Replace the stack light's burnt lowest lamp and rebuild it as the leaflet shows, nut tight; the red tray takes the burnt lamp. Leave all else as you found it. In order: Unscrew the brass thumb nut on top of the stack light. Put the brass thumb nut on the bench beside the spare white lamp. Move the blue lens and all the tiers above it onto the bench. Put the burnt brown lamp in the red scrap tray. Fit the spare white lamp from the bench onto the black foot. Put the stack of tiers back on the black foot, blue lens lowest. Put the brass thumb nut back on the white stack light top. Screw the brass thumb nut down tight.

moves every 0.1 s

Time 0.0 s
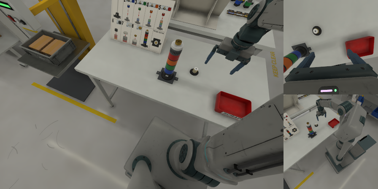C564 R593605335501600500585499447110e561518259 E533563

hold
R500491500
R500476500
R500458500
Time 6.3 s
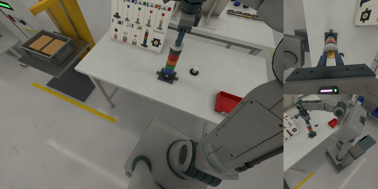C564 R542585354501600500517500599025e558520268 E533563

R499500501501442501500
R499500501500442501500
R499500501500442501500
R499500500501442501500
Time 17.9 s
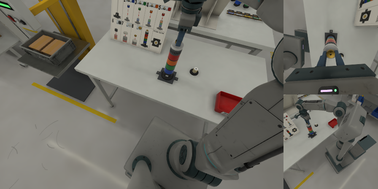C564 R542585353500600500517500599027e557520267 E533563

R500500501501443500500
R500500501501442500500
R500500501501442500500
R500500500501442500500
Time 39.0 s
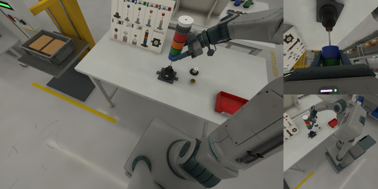C564 R539601353424565504495500400055e574525273 E533563

R500462500
R500461500
R500461500
R501461503
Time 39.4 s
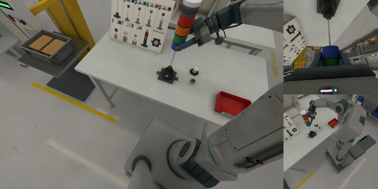C564 R539587353424565504495500400055e570522268 E533563

R502463509
R504472519
R505482529
R507492538
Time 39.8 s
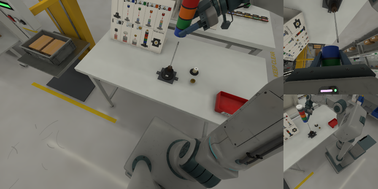C564 R540575362424565504495500400055e572524272 E533563

R508498542
R508505543
R508511541
R507521535
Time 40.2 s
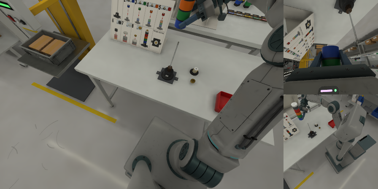C564 R543578380424564504495500400055e577534288 E533563

R505531527
R503538516
R502542508
R501544502
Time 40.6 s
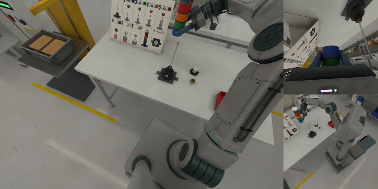C564 R544594386423564504495500400055e580542297 E533563

R501545501
R500544500e510511507
R501544499
R501544499
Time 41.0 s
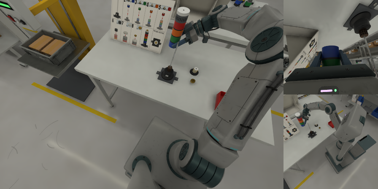C564 R544613386423564504495500400055e584546300 E533563

R501544500
R500544500
R500544500
R500540500
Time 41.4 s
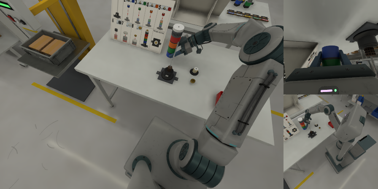C564 R544630386423564504495500400055e587553305 E533563

R500534499
R500525499
R501517500
R501511500
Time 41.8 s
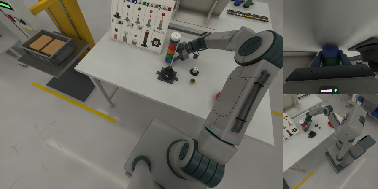C564 R544642386423564504495500400055e588558308 E533563

R501508500
R500504500
hold
hold
R500500500
hold
hold
hold
R500499500
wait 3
R500500500500500500523
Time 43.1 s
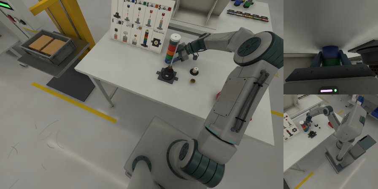C564 R544643386423564504495500400055e589559309 E533563

hold
hold
hold
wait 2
R513499499
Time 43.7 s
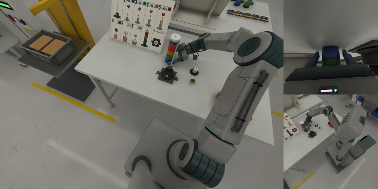C564 R544643386423564504495500400078e589559309 E533563

R527497497
R539494494
R538491489500500500474
R527488478
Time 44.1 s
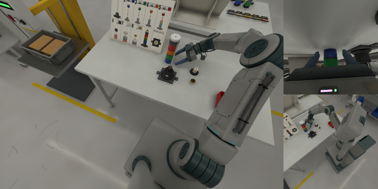C564 R556642385423564504495500400078e594559306 E533563

R512485467
R499483458
R492483454
R488483452
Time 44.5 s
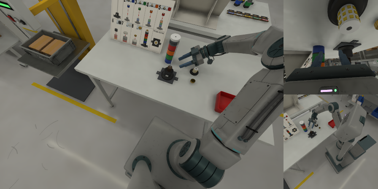C564 R559635368423564505495501400052e594546294 E533563

R485484455
R478488466
R472493479
R467498491
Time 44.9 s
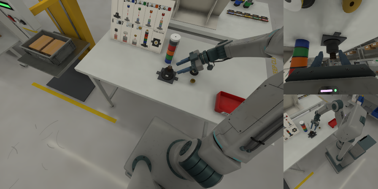C564 R551630353424564505495501400052e589536283 E533563

R467500498
R473501501
R481501501
R490501500
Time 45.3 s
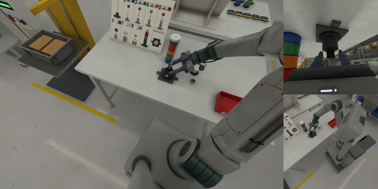C564 R540630353424564504495500400052e585534284 E533563

R496500500
hold
hold
R500500501500500500467
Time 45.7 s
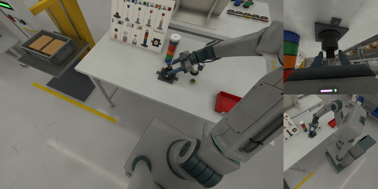C564 R539630353423564504495500400049e584534284 E533563

hold
R500500500
hold
hold
R501500500500500500494
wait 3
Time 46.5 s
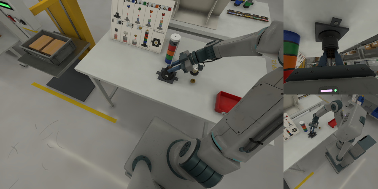C564 R539630353423564504495500400024e585534284 E533563

R500487500
R500473500
R500461499
R500457499
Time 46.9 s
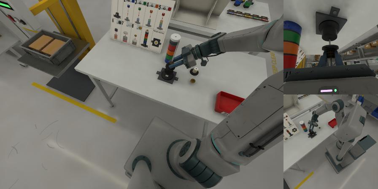C564 R539618353424565504495500400024e581530280 E533563

R500455500
R500455499
R500455499
R500455499500500501500
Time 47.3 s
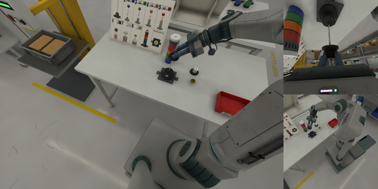C564 R539600353424565504495500400024e575525272 E533563

R500455499
R500455499
R500455499
R501457499
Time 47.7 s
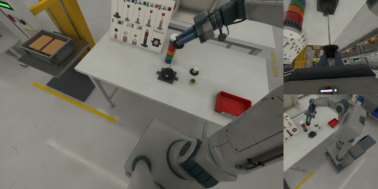C564 R539581353424564504495500400024e571522267 E533563

R506464495500501500500
R514473491500503500500
R528485483500505501500
R540495476500507501500
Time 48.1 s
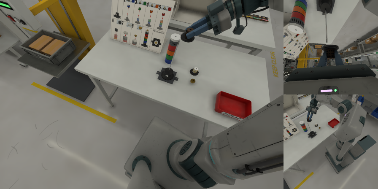C564 R547572348424564508489500401024e568520261 E533563

R549502470500509500500
R551507468500510500500
R551514469500511500500
R550520470500512500500
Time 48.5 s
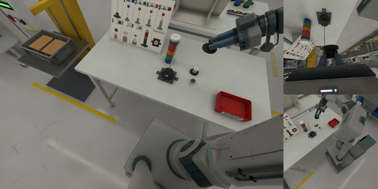C564 R568576335426564520474500403024e566518252 E533563

R547527471499512499500
R545533473499513499500
R545537474499513500500
R545537474500513500500
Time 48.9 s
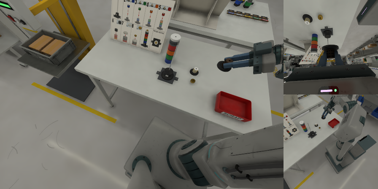C564 R587589324430564533457500410024e568518249 E533563

R544537474500513499500
R543537474500513499500
R544537474499513500500e526506497
R545537474499513500500
